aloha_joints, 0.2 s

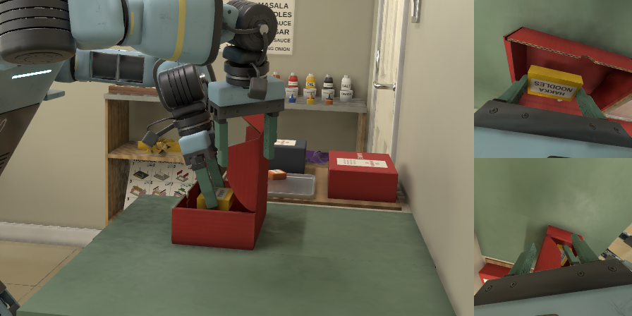R joints 140 30 -105 73 114 -83 -82, 615 -182 980, 1 17 -99, -85 -52 -10, 70. L joints 117 4 -89 87 68 -89 83, 547 -51 877, 33 0 -95, -1 100 0, 89. Torso joints 356. Base. Camera 734 -1217 1192, -13 97 -20, 99 14 4
[2.051, 0.078, -1.547, 1.512, 1.185, -1.545, 1.447, 0.81, 2.439, 0.529, -1.841, 1.278, 1.995, -1.443, -1.426, 0.64, 0.356, 0.000, 0.000, 0.000]

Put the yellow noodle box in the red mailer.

[2.010, 0.040, -1.564, 1.360, 1.149, -1.473, 1.349, 0.79, 2.439, 0.530, -1.841, 1.279, 1.995, -1.442, -1.426, 0.64, 0.357, 0.000, 0.000, 0.000]
